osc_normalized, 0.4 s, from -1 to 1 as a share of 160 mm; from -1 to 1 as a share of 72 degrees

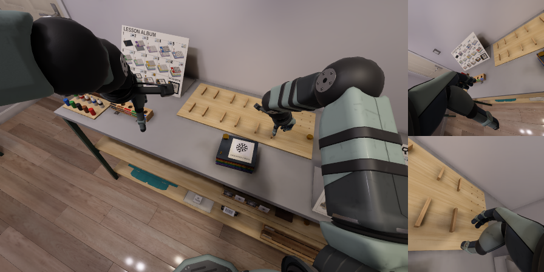R 551 -429 881, -1 1 -100, 34 -94 -1, 41, tips 12 13 105, 20 66 105, 5 66 105, -8 33 55. L 476 61 1152, 0 0 -100, -100 0 0, 81, tips 13 10 103, 18 -89 104, 3 -89 105, -11 -90 102. Base. Camera 129 -17 1457, 62 -13 -77, -21 -98 0

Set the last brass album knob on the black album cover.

[-0.072, -0.591, -0.066, -0.005, 0.000, 0.031, -0.03, 0.000, 0.000, 0.000, 0.000, 0.000, 0.000, 0.000, 0.000, 0.000, 0.000, 0.000, 0.000, -0.001, -0.003, 0.000, 0.000, 0.000, 0.000, -1.00, 0.000, 0.000, 0.000, 0.000, 0.000, 0.000, 0.000, 0.000, 0.000, 0.000, 0.000, 0.000, 0.000, 0.000, 0.000]
